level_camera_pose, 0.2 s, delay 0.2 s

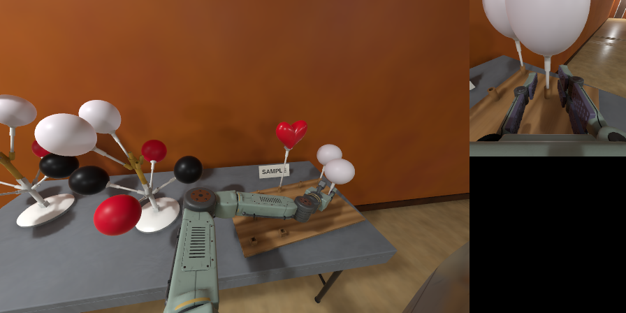R 426 510 534, 75 23 62, 63 0 -77, 34. Base. Camera 640, 0 52 85, 100 0 0
R606627384575523562563500423034 B500500500

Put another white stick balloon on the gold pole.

R608628385576522562563500423034
